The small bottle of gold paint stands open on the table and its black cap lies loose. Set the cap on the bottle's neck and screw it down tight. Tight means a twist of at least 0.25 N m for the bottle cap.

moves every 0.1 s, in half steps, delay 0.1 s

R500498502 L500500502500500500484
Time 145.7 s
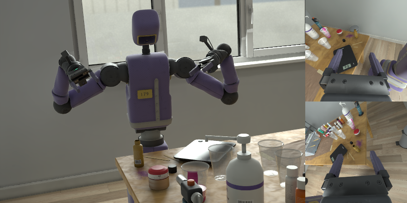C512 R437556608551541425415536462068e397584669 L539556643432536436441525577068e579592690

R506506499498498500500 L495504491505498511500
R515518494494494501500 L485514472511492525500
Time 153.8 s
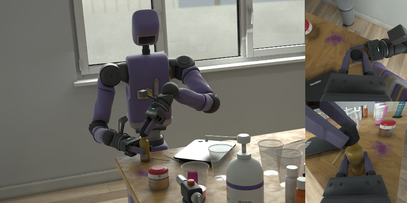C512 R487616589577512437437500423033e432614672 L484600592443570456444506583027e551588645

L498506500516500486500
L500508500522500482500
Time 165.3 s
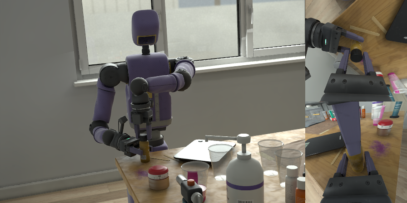C512 R486616589575512435434500425045e432614673 L484605592501600500590499456040e523560632

hold
R499496506500498500522 L502494504498500502528
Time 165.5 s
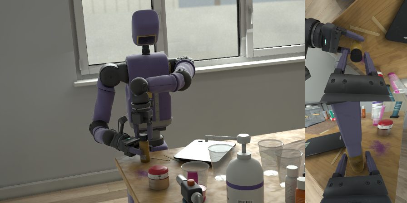C512 R486616589575512435434500425046e432614673 L484605592501600500590499456040e523560632

R490492517500494502500 L502478504493500505500
R479488528 L501458506487496509500
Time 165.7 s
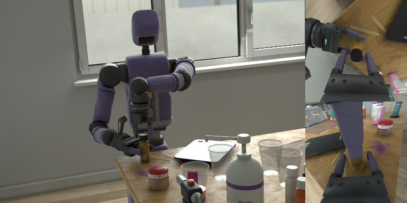C512 R486616589575512435435501424060e432614673 L484605592500600500590500456055e523560632

R464478536 L503436512481490512500
R453472541 L508426517476488514500
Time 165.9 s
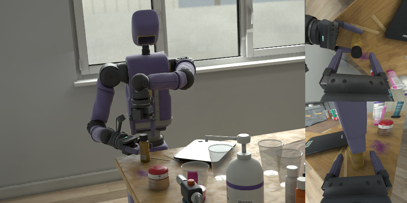C512 R484614592577513437436500423068e429613675 L484600592497600495590500457068e527559632

R455472539 L514434524478488514500
R464474534 L515448528481488512500
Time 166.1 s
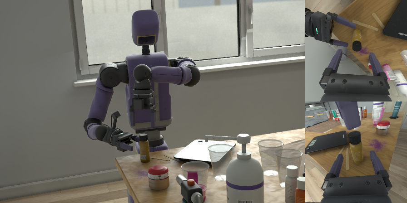C512 R478612596577513437436500423068e424612680 L484592593493599486592501461068e533556632

R475478523 L514464524485490508500
R484484514 L510478517491494505500
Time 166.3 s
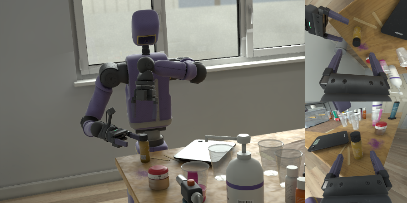C512 R474609600577513437436500423068e421610683 L486586596489597478594503465068e539554633

R493492507 L505490511496498504500
hold
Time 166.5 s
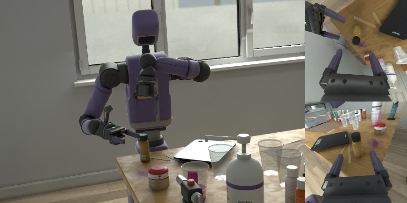C512 R472607601577513437436500423068e419609685 L487584598488596474594503467068e542553633

hold
hold
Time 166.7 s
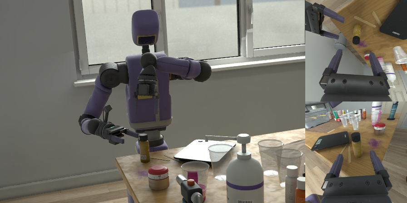C512 R472607602577513437436500423068e419609685 L487584598487595473594504467068e542553633

R502498504
hold
hold
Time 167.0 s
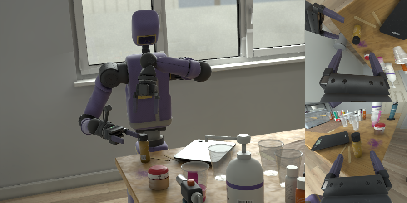C512 R472607602577513437436500423068e419609685 L487584598487595473594504467068e542553633

hold
hold
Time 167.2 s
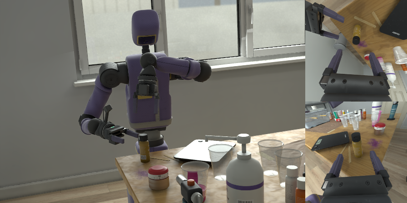C512 R472607602577513437436500423068e419609685 L487584598487595473594504467068e542553633

hold
hold
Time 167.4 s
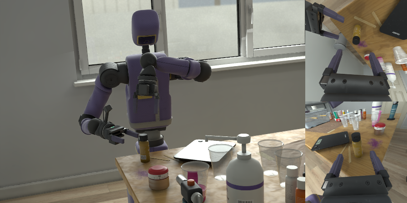C512 R472607602577513437436500423068e419609685 L487584598487595473594504467068e542553633

hold
hold
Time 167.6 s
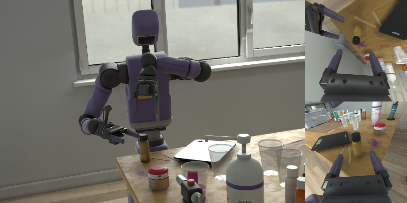C512 R472607602577513437436500423068e419609685 L487584598487595473594504467068e542553633

hold
hold
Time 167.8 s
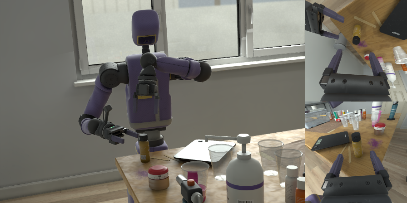C512 R472607602577513437436500423068e419609685 L487584598487595473594504467068e542553633

done
